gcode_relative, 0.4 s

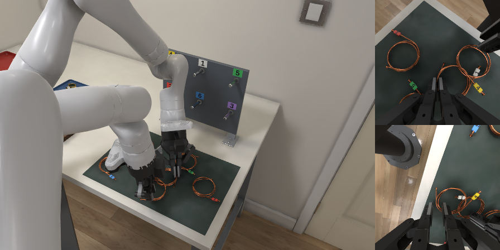R 377 174 50, 14 1 -99, 57 81 9, 18. L 487 232 28, -12 -42 -90, -97 26 1, 3. Camera 205 -308 687, 39 68 -62, 88 -47 5

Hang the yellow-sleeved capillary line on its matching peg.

T1 G91 G1 X-7.4 Y12.8 Z0.1 A0.9 B3.4 C-28.3 S18.2
T2 G91 G1 X0.0 Y0.0 Z0.0 A0.0 B0.0 C0.0 S0.0
